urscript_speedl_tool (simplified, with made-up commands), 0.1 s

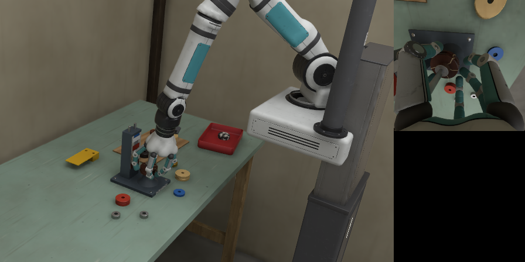R -48 722 1256, -11 99 10, 20 13 -97, 48, tips 0 -61 147, 25 -8 147, 5 6 147, -16 22 147, -59 -19 147. Camera 789, 5 41 91, 99 -12 0

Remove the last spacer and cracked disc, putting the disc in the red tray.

speedl(in_tool([0.000, 0.000, 0.000, 0.00, 0.00, 0.00]), a=5)
rq_move(177)
set_thumb([0.000, 0.000, 0.000])
set_index([0.000, 0.000, 0.000])
set_middle([0.000, 0.000, 0.000])
set_ring([0.000, 0.000, 0.000])
set_little([0.000, 0.000, 0.000])
